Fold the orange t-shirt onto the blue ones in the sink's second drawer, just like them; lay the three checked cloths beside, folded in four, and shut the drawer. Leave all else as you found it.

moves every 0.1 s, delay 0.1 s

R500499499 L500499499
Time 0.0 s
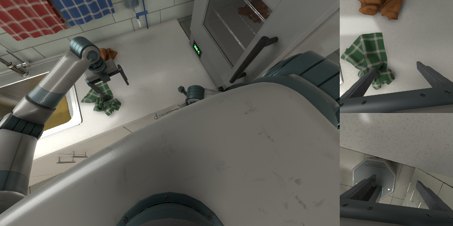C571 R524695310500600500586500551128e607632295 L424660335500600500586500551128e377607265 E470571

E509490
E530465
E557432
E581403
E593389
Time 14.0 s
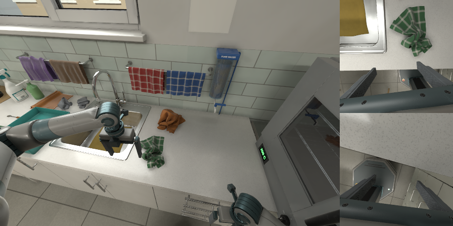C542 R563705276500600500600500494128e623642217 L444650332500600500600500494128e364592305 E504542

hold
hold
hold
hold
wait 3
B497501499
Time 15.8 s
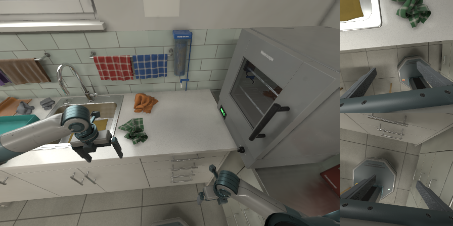C545 R551704289500600500599500515128e623641244 L423649318500600500599500515128e351591275 E492545

B449515485
B458513488
B468510491
B479506494
hold
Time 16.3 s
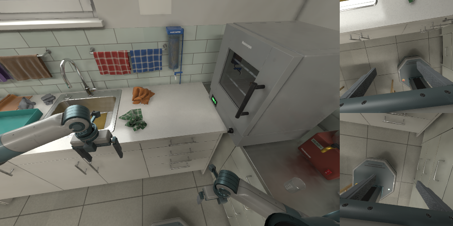C545 R551704290500600500599500515128e622641244 L423649319500600500599500515128e351591276 E492545

hold
hold
hold
hold
hold
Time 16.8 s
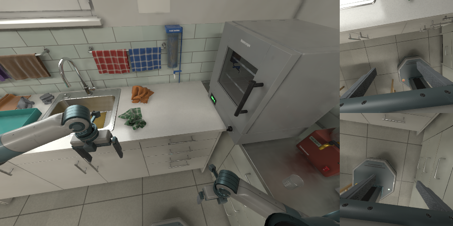C545 R551704289500600500599500515128e623641243 L423649318500600500599500515128e351591275 E492545

hold
hold
hold
hold
hold
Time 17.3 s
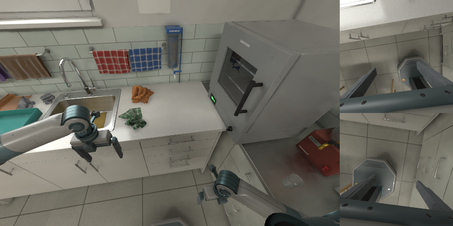C545 R551704289500600500599500515128e623641244 L423649318500600500599500515128e351591275 E492545

hold
E501500
E506500
E513500
E514500
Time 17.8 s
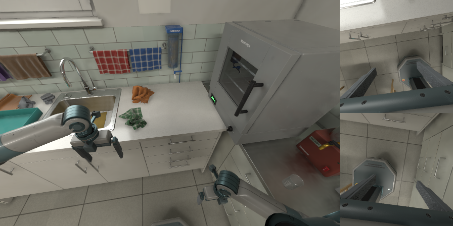C545 R551704289500600500599500514128e623641243 L424649319500600500599500514128e351591276 E492545

hold
hold
hold
hold
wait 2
R500500500500500500497
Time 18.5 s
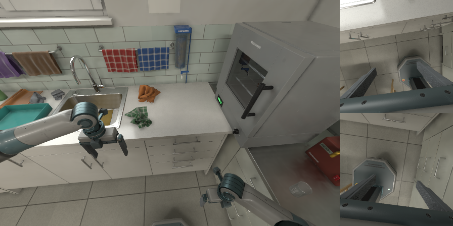C545 R554704286500600500600500509128e623641237 L428649322500600500600500510128e354591283 E495545

R499502505502497499500
R497505511504494497494
R494509520506489495500
R492512528508485493494
R491514534510483492500
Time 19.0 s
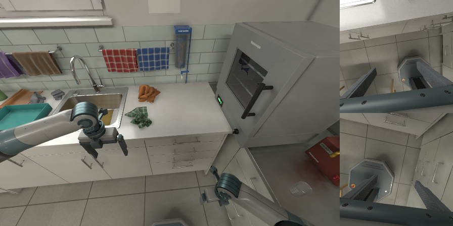C545 R553706290503600504599496517113e622642239 L428649322500600500600500510128e354591283 E495545

R490514535511482491494
R490514536511482491500
R489514536511481491494
R489515537511481491500
R489515536511481491494
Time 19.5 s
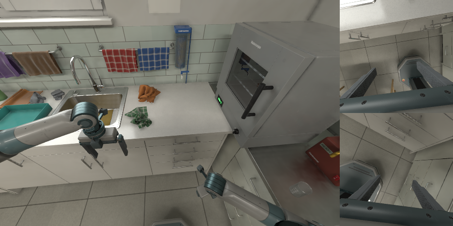C545 R549712304512597520590481539101e616646248 L428649322500600500600500510128e354591283 E495545

R489514536511481492500
R489514536511481492494
R489513536511482492500
R488514536510482491494
R488514536511481491500e489501522
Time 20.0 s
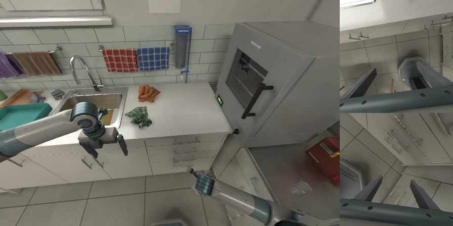C545 R545718319516591538575464556083e610648256 L428649322500600500600500510128e354591283 E495545

R488514536511481491494
R488513536511481492500
R487513536510481492494
R487513536510481492500
R487513536511481492494
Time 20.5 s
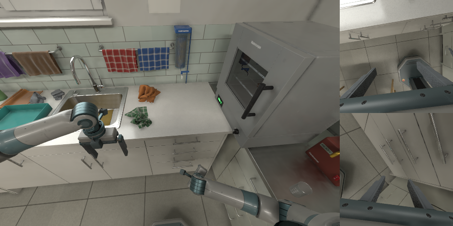C545 R539724334515583554553447566071e606648263 L428649322500600500600500510128e354591283 E495545

R487513535511481492500
R487513535511481491494
R486513535511481491500
R486513535511481491494e487499521
R486513534510481492500
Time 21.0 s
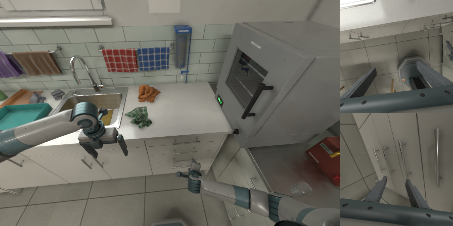C545 R535729347509573567531434568059e601649270 L428649322500600500600500510128e354591283 E495545

R486513535510482492494
R486513534510482492500
R486513533510482492497
R488510529509484492500
R490508522507487494500
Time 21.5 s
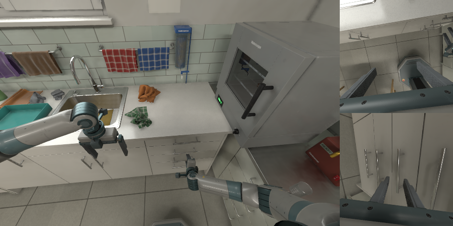C545 R529735360499562578506422562044e596649277 L428649322500600500600500510128e354591283 E495545

R493505513504491496500
hold
hold
hold
hold
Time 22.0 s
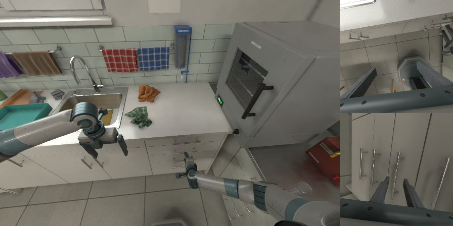C545 R526737366492558581494418557044e593648280 L428649322500600500600500510128e354591283 E495545

hold
hold
R501498500
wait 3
R501503503
R501507508501501501497
R501513516
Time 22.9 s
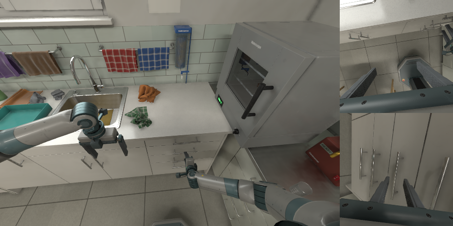C545 R526737367492558581494418557044e593648280 L428649322500600500600500510128e354591283 E495545

R501518521
R501521525
R501521526500500500497
R501518523
R501514518
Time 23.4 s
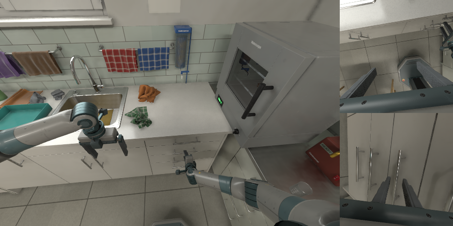C545 R526744375492557582495418557038e584650283 L428649322500600500600500510128e354591283 E495545

R501509511
hold
hold
hold
hold
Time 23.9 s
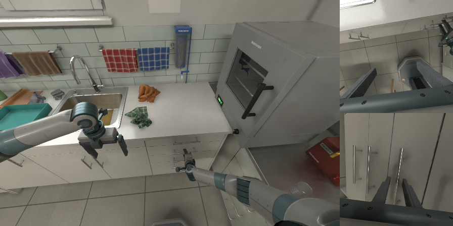C545 R526748380492557582495418557038e578650285 L428649322500600500600500510128e354591283 E495545

R500499499500500500462
hold
hold
hold
hold
hold
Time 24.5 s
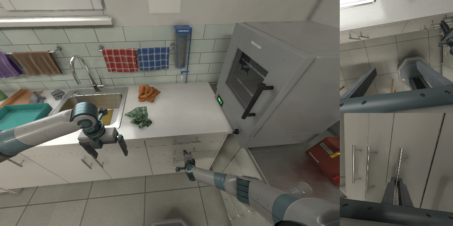C545 R526748380493557582494418557012e578650285 L428649322500600500600500510128e354591283 E495545

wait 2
R501501496
R501501492
R502501485
R502501476
R503501468
R503501462
R503501461
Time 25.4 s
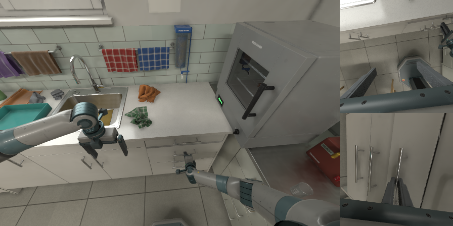C545 R527748374493557582494418556012e581651282 L428649321500600500600500510128e354590282 E495545

R502501465
R502501469
R502501469
R502501468
R502501467
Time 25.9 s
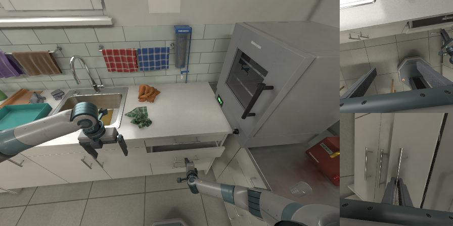C545 R528748362493557582494418556012e587652275 L428649322500600500600500510128e354591283 E495545

R502501467
R502501467
R501501467
R501501467
R501501467
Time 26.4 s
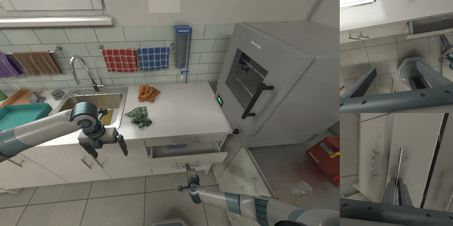C545 R529748352493557582494418556012e591653268 L428649322500600500600500510128e354591283 E495545

R501501466
R501501466
R501501466
R500501467
R500502467
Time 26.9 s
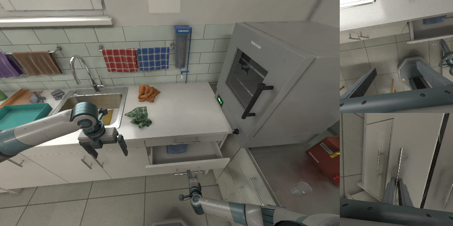C545 R530748339493557582494418556012e595654261 L428649322500600500600500510128e354591283 E495545

R500502466
R500501466499500501500
R500501465
R500501465
R500501466
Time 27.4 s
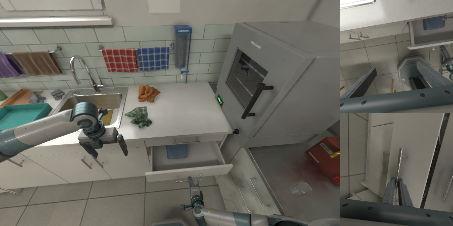C545 R531748328493556582494417556012e598654254 L428649322500600500600500510128e354591283 E495545

R500501466
R499501466
R500501466498499501500
R499501468
R499501472498498501500
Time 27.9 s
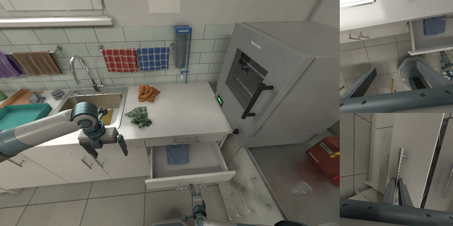C545 R533748317493556582494417556012e600654247 L428649322500600500600500510128e354591283 E495545

R498501479
R498501486
hold
hold
hold
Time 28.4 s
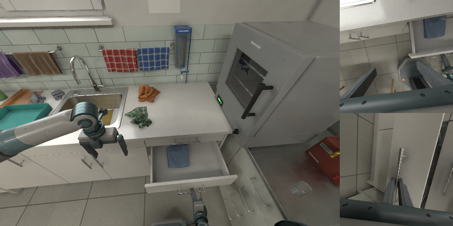C545 R533748311492557582494418557012e601654243 L428649322500600500600500510128e354591283 E495545

hold
R497501493
R497501491
R498501488
R498501487
R498501487
R498501488
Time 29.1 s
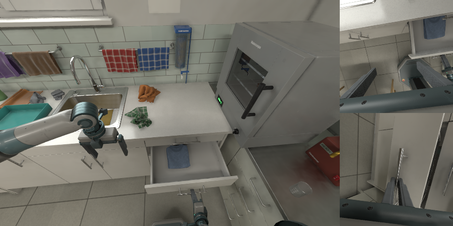C545 R533748310492557582494418557012e602654242 L428649322500600500600500510128e354591283 E495545

R498500488
R498500487
R498500487
R498500487
R498500487
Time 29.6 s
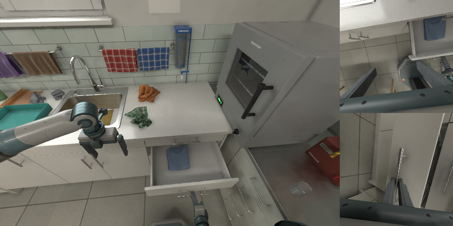C545 R534748306492557582494418557012e602654240 L428649322500600500600500510128e354591283 E495545

R498500488
R498500488
R498500488
R498500488
R498500487
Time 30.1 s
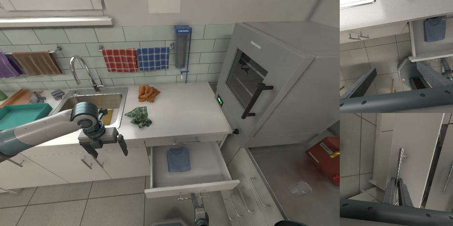C545 R534748303492557582494418557012e603653239 L428649322500600500600500510128e354591283 E495545

R498500487
R499500487
R499500487
R499500488
R499500488
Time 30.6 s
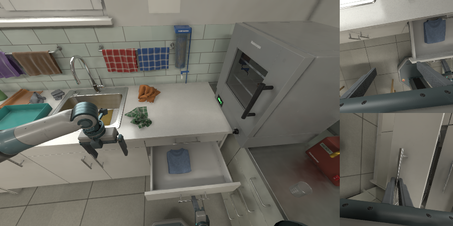C545 R534748300492557582494418557012e603653237 L428649322500600500600500510128e354591283 E495545

R499500488
R499500488
R499500488
R499500487e503499500
R499500487
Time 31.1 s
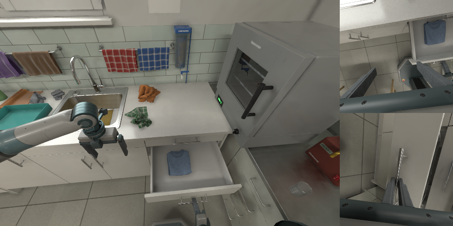C545 R535748297492557582494418557012e603653235 L428649322500600500600500510128e354591283 E495545

R499500487
R499499488
R499499488
R499499488
R499499488
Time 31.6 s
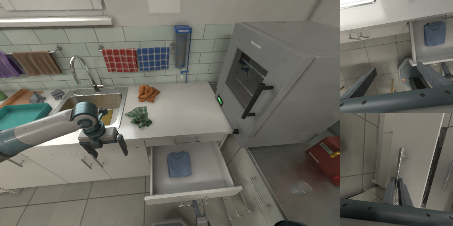C545 R535748294492557582494418557012e604653234 L428649322500600500600500510128e354591283 E495545

R499499488
R499499488
R499499488
R499499488
R499499488
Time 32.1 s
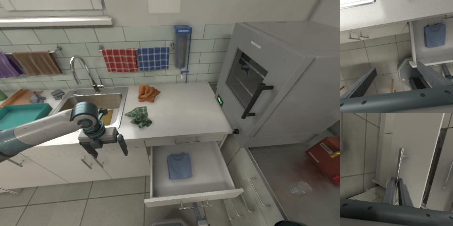C545 R535748291492557582494418557012e604653233 L428649322500600500600500510128e354591283 E495545

R499499488
R499499488
R499499488
R499499487
R499499488
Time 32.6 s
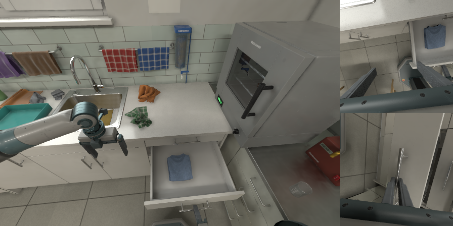C545 R536748288492557582494418557012e604652231 L428649322500600500600500510128e354591283 E495545

R499499488
R499499488
R500499488
R500499488
R500499488
